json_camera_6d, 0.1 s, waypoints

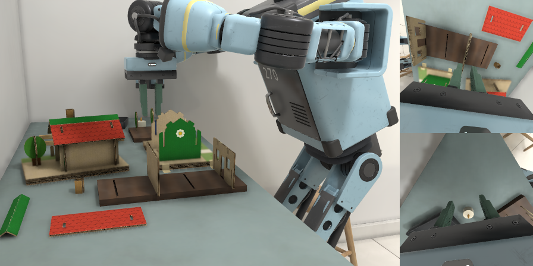R -208 -116 1706, -1 97 24, 96 8 -28, 58. L -112 -53 937, -1 97 24, -96 6 -28, 20. Base. Camera 361, 1 -97 -24
{"right": {"position": [-0.208, -0.116, 1.706], "rotation": [0.287, -0.226, 0.931, 0.958, 0.079, -0.276], "gripper": 0.058}, "left": {"position": [-0.112, -0.053, 0.937], "rotation": [0.287, 0.235, -0.928, -0.958, 0.064, -0.280], "gripper": 0.020}, "base": [0.000, 0.000, 0.000]}

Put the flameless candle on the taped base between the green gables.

{"right": {"position": [-0.217, -0.109, 1.687], "rotation": [0.489, -0.204, 0.848, 0.872, 0.127, -0.473], "gripper": 0.058}, "left": {"position": [-0.113, -0.053, 0.938], "rotation": [0.273, 0.237, -0.933, -0.962, 0.061, -0.266], "gripper": 0.020}, "base": [0.000, -0.001, 0.000]}
